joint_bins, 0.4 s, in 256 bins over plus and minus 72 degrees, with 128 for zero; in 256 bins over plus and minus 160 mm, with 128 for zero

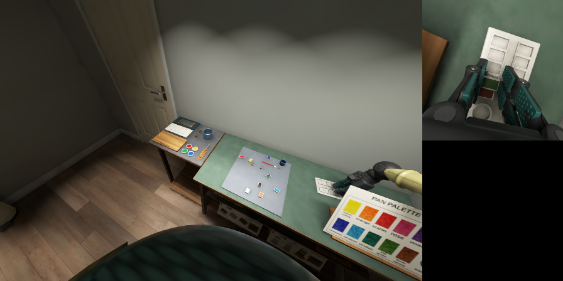R joints 91 60 60 79 115 59 -85, 770 -509 59, -1 28 -96, 100 3 0, 29. Torso joints 772. Camera 127 30 825, 67 27 -69, 38 -93 0

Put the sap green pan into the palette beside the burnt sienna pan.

127 128 128 127 129 128 127 53 128
